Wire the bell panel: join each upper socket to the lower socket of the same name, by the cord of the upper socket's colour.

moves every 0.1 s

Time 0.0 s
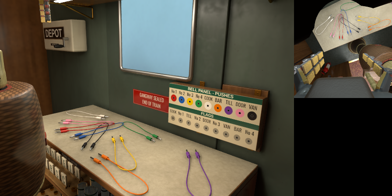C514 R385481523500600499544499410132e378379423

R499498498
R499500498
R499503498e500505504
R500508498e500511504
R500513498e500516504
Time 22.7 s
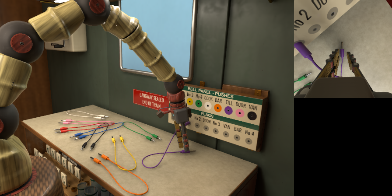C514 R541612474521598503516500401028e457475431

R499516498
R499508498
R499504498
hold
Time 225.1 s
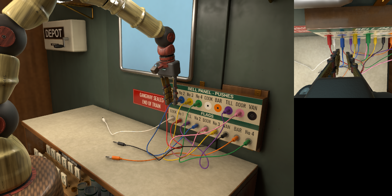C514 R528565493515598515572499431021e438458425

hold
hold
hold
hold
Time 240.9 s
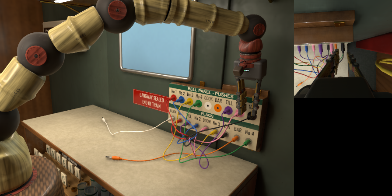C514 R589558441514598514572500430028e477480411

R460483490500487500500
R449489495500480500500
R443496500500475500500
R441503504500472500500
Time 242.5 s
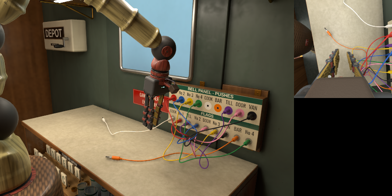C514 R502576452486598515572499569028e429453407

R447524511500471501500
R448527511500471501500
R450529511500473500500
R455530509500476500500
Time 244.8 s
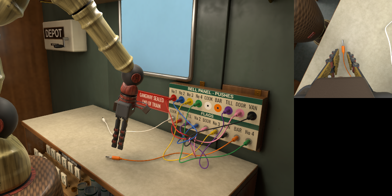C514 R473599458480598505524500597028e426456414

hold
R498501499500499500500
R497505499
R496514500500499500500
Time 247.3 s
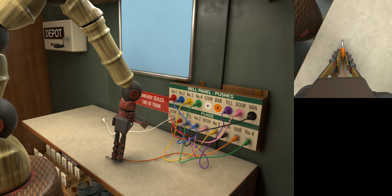C514 R472614458480598504522500598014e434462421

R505468497500505500500
R509455495500509500500
R518446494500516500500
R525444493500521501500
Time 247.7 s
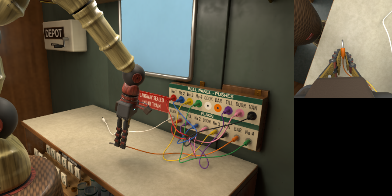C514 R477596457482598507538500593014e426455414

R532447493500526501500
R535451493500528501500
R536456492500530501500
R537459492500530500500
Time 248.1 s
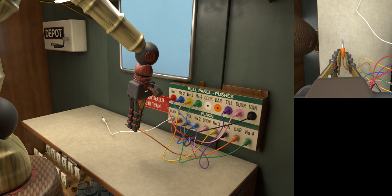C514 R491578454484598514570501571014e423451408

R537462492500531500500
R538464492500531500500
R538468493500531500500
R538471493500531499500
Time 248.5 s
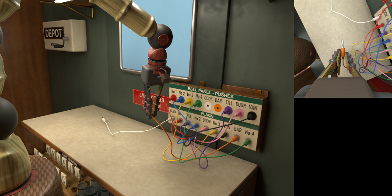C514 R506564452492598519594501535014e424449405

R539473494500531499500
R539475494500532499500
R541479495500532500500
R542483496500532499500
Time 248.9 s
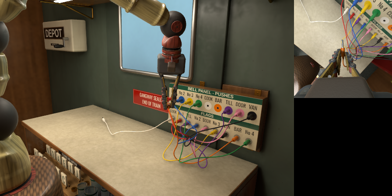C514 R523556450501598520600501492014e428450405

R543488498500531499500
R544492500501532499500
R546499503501531499500
R548505507500529499500
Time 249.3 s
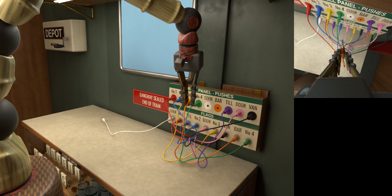C514 R541554451510598518587501451014e437453407

R546513512500524499500
R542519517500519499500
R533520518500512499500
R525516517501507499500
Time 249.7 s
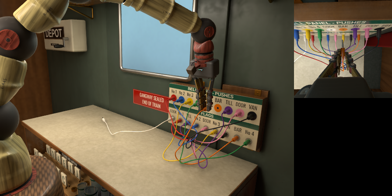C514 R557562458513598514573500432014e451461413

R515511513
R509507509
R505503505500500499500
R502501503
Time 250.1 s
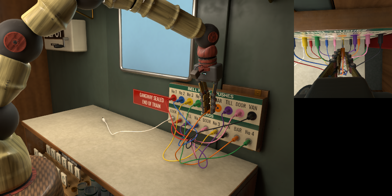C514 R561565461514598515572500430014e456465416

hold
hold
hold
R502498501
R504497504499500501500
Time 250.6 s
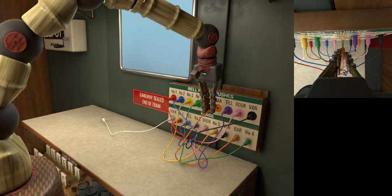C514 R562565462514598515572500430014e457465417

R506498507
R506499507
R506499507
R506497507
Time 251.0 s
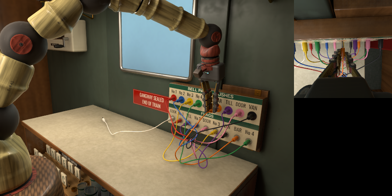C514 R565565465513598514572500430014e460468419

R506498507
R507497508
R508498509
R508498509
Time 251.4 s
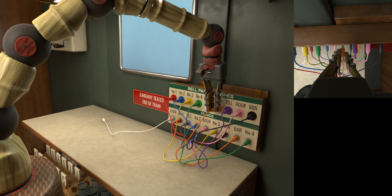C514 R567564467512598513572500430014e463470421

R509498510
R511498511
R510498511
R507498509
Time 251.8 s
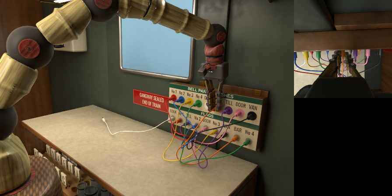C514 R569564469512599512572500430014e466473422

R506498507
hold
R503499504
R501499502
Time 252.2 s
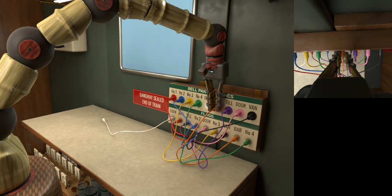C514 R569564469511599512572500430014e466474423

R499499500
R498499499
hold
hold
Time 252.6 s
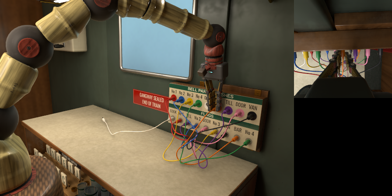C514 R569565469513598513572500430014e464472422

R498499500501500499514
hold
hold
hold
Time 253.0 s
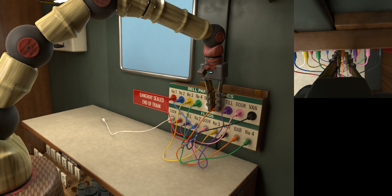C514 R569565469513598513572500430014e464471422

hold
hold
hold
hold
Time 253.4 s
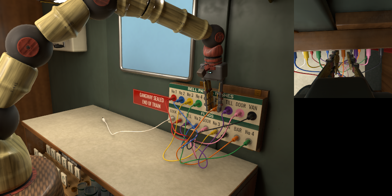C514 R568565469514598514572500430028e463471421

R499497498
R498493496
R496488494
R492482491
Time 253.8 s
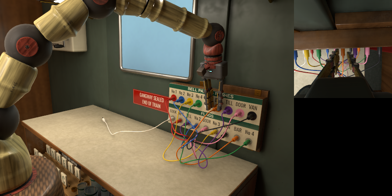C514 R568563468514598514572500430028e462470421

R487480490500499500500
R478480495500497500500
R469483504500495500500
R457486518500492500500
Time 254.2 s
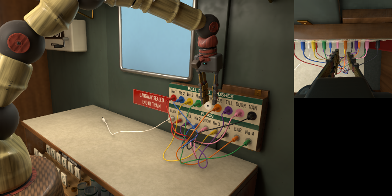C514 R560556467514598515574500433028e455464418

R448489529500489500500
R443492538500487500500
R442495542501487500500
R443499544501487500500
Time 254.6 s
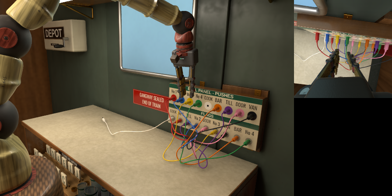C514 R539553481512598517584499446028e441457419

R444501544501486500500
R445503544500486501500
R445505544500486501500
R446506545501486501500
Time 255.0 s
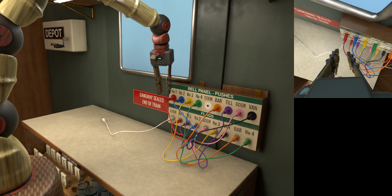C514 R517555499509598518593499463028e431454423

R446507545501486501500
R446509545501487501500
R446511546501487501500
R447512546501486501500
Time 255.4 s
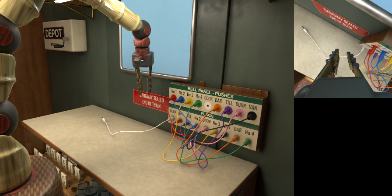C514 R495559517505598520598499480028e425454429

R447514545501486501500
R448516545501487501500
R448517545501487501500
R449519545501487501500
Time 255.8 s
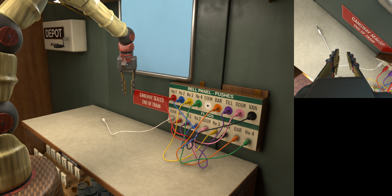C514 R474565536501598520600499499028e422457438

R449521545501487501500
R450525544501487500500
R451527543501487500500
R453531541501488501500
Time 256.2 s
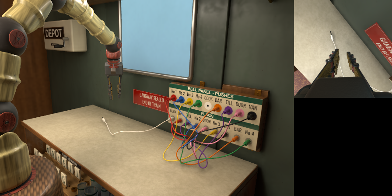C514 R454576554497598520599499517028e418463451

R456534539501489501500
R463537533501490500500
R471537526501492500500
R481532516501495501500
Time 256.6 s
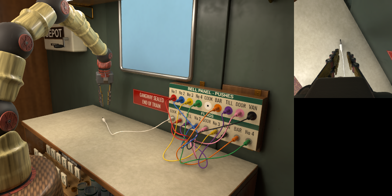C514 R438590567494598519595500530028e415473464

R490524508
R496515503501499500500
R499510500
R499505500
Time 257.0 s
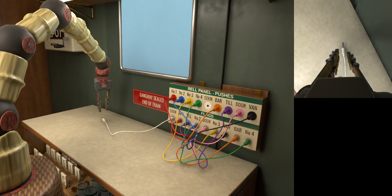C514 R435598570494598519594500533028e415477468

R500502499
R500499499
hold
hold
hold
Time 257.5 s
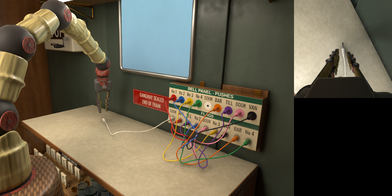C514 R436599570493598519595500533028e415478468

R501501497501499500500
R502505495501498500500
R502514494
R501520496500499500500
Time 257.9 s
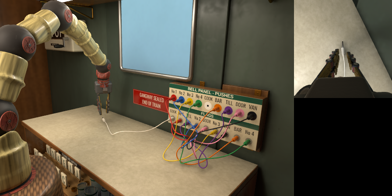C514 R436603569493598520594500535028e416478468

R500525497
R501525499500499500500
R500521498
R500515498
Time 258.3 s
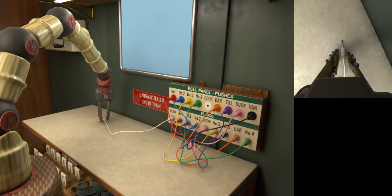C514 R437614569493598519593500536028e417483472

R499507498
R499503498
hold
hold
hold
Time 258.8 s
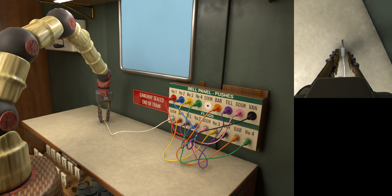C514 R436615569493598519593500536028e417484473

R500501498501500500472
hold
hold
R499501498500500500500
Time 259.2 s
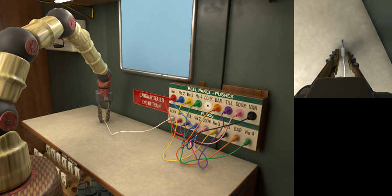C514 R436615568492598520593500535026e417484473

hold
R501501499
hold
hold
